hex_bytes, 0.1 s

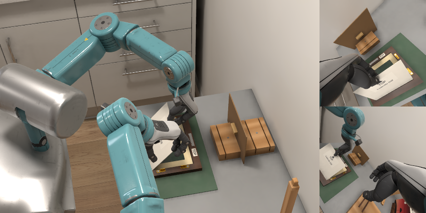R -27 909 695, 0 100 0, 91 0 42, 41, tips 15 19 124, 21 75 125, 4 75 125. L -9 1070 928, -55 82 -12, -79 -56 -25, 0, tips 15 -38 125, 21 -51 126, 4 -53 125. Base. Camera 1176, -3 73 68, 100 4 0

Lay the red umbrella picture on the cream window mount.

8008008008008008009198008008008008008008008008007FF7ED7F280F7F883FFFF7FE8198028027E7805800800800800800800
